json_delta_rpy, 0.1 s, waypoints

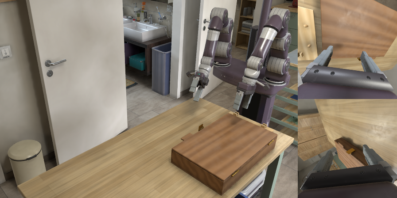R 510 -50 188, 76 24 -60, -59 -13 -80, 94. L 468 213 207, 30 0 -95, 95 0 30, 87. Base. Camera 1702 842 953, -61 -64 -47, -73 69 0

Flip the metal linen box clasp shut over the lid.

{"right": {"position": {"x": -44.7, "y": -41.3, "z": 12.3}, "rotation": {"roll": -1.4, "pitch": 3.9, "yaw": -3.1}}, "left": {"position": {"x": -50.8, "y": -3.2, "z": 22.7}, "rotation": {"roll": 0.1, "pitch": -1.1, "yaw": 0.0}, "grip": 1.00}, "base": {"forward": 0.1, "left": -0.1, "turn_left": 0.0}}
